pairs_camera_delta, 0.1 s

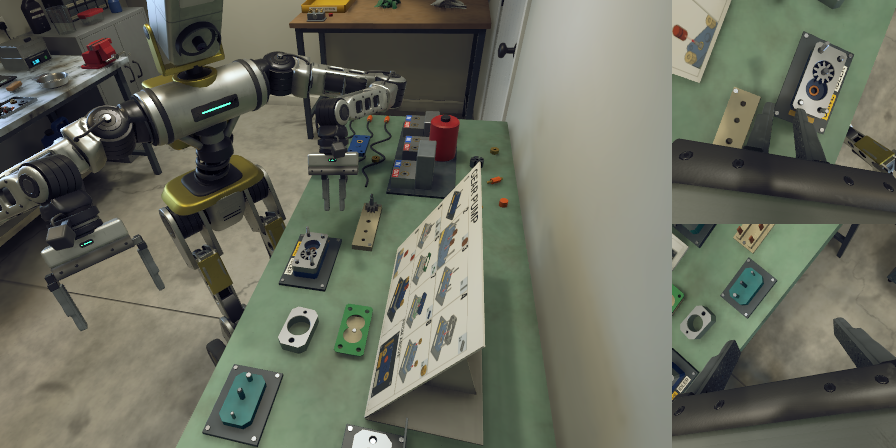R -340 122 653, 34 90 27, -79 43 -43, 110. L -3 -44 963, 2 97 24, -100 0 10, 24. Base. Camera 1558, -6 -76 -65

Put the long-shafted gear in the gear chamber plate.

R: position x=+0 y=+0 z=+0 rotation rx=+0.0 ry=+0.0 rz=+0.1 | L: position x=+42 y=-35 z=+36 rotation rx=+0.8 ry=+4.1 rz=+3.6 | base forward=+0 left=+0 turn_left=+0.0
